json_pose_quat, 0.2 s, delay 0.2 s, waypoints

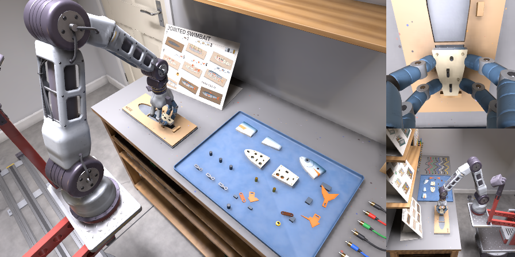R 726 81 54, 0 1 -100, 100 0 0, 35, tips 18 -26 146, 18 25 146, -18 19 146, -18 -20 146. Base. Camera 290 -616 806, 44 54 -72, 70 -71 -9
{"arm": {"position": [0.726, 0.081, 0.054], "rotation": [0.001, -0.705, -0.709, -0.003], "gripper": 0.035, "thumb": [0.018, -0.026, 0.146], "index": [0.018, 0.025, 0.146], "middle": [-0.018, 0.019, 0.146], "ring": [-0.018, -0.020, 0.146]}, "base": [0.000, 0.000, 0.000]}

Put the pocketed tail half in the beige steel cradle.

{"arm": {"position": [0.726, 0.079, 0.043], "rotation": [0.000, -0.704, -0.710, -0.004], "gripper": 0.020, "thumb": [0.018, -0.015, 0.143], "index": [0.018, 0.009, 0.142], "middle": [-0.018, 0.004, 0.141], "ring": [-0.018, -0.004, 0.141]}}
